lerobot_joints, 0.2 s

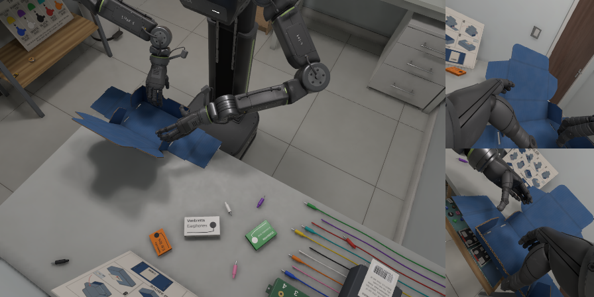R joints 95 21 -119 125 39 -70 105, 408 6 901, -3 0 -100, 96 28 -3, 70, tips 13 -2 105, 18 80 105, 4 81 106, -11 81 102, -23 81 89. L joints 26 55 -51 110 70 -14 55, 497 98 924, 2 -90 -44, -100 0 -4, 81, tips 12 28 92, 17 -107 94, 3 -106 94, -11 -107 91, -25 -101 75. Torso joints 736. Base. Camera 919 529 1740, -44 -23 -86, -51 86 3
{"right_j1.pos": 94.7, "right_j2.pos": 20.7, "right_j3.pos": -118.5, "right_j4.pos": 125.1, "right_j5.pos": 39.4, "right_j6.pos": -69.8, "right_j7.pos": 104.9, "right_grip.pos": 87, "right_thumb_x.pos": 13.0, "right_thumb_y.pos": -1.9, "right_thumb_z.pos": 104.7, "right_index_x.pos": 17.7, "right_index_y.pos": 80.4, "right_index_z.pos": 105.2, "right_middle_x.pos": 3.7, "right_middle_y.pos": 81.2, "right_middle_z.pos": 105.6, "right_ring_x.pos": -10.7, "right_ring_y.pos": 81.3, "right_ring_z.pos": 102.0, "right_little_x.pos": -23.0, "right_little_y.pos": 81.4, "right_little_z.pos": 89.2, "left_j1.pos": 26.3, "left_j2.pos": 54.7, "left_j3.pos": -50.7, "left_j4.pos": 110.5, "left_j5.pos": 69.7, "left_j6.pos": -14.4, "left_j7.pos": 55.1, "left_grip.pos": 100, "left_thumb_x.pos": 12.2, "left_thumb_y.pos": 28.1, "left_thumb_z.pos": 92.1, "left_index_x.pos": 17.2, "left_index_y.pos": -106.6, "left_index_z.pos": 94.4, "left_middle_x.pos": 2.9, "left_middle_y.pos": -106.3, "left_middle_z.pos": 93.8, "left_ring_x.pos": -10.6, "left_ring_y.pos": -106.6, "left_ring_z.pos": 91.0, "left_little_x.pos": -24.7, "left_little_y.pos": -101.2, "left_little_z.pos": 74.7, "t1.pos": 736.4, "forward.pos": 0.0, "left.pos": 0.0, "turn_left.pos": 0.0}

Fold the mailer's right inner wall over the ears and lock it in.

{"right_j1.pos": 94.7, "right_j2.pos": 20.7, "right_j3.pos": -118.5, "right_j4.pos": 125.1, "right_j5.pos": 39.4, "right_j6.pos": -69.8, "right_j7.pos": 104.9, "right_grip.pos": 87, "right_thumb_x.pos": 13.0, "right_thumb_y.pos": -2.2, "right_thumb_z.pos": 105.0, "right_index_x.pos": 17.8, "right_index_y.pos": 80.5, "right_index_z.pos": 105.2, "right_middle_x.pos": 3.8, "right_middle_y.pos": 81.6, "right_middle_z.pos": 105.2, "right_ring_x.pos": -10.8, "right_ring_y.pos": 81.1, "right_ring_z.pos": 102.0, "right_little_x.pos": -23.1, "right_little_y.pos": 81.4, "right_little_z.pos": 89.5, "left_j1.pos": 31.3, "left_j2.pos": 49.5, "left_j3.pos": -52.5, "left_j4.pos": 106.6, "left_j5.pos": 72.1, "left_j6.pos": -20.8, "left_j7.pos": 55.5, "left_grip.pos": 100, "left_thumb_x.pos": 12.2, "left_thumb_y.pos": 31.3, "left_thumb_z.pos": 88.8, "left_index_x.pos": 17.3, "left_index_y.pos": -109.9, "left_index_z.pos": 89.6, "left_middle_x.pos": 2.9, "left_middle_y.pos": -109.9, "left_middle_z.pos": 91.3, "left_ring_x.pos": -10.5, "left_ring_y.pos": -110.9, "left_ring_z.pos": 87.5, "left_little_x.pos": -25.5, "left_little_y.pos": -104.0, "left_little_z.pos": 71.1, "t1.pos": 736.4, "forward.pos": -0.1, "left.pos": 0.0, "turn_left.pos": 0.0}
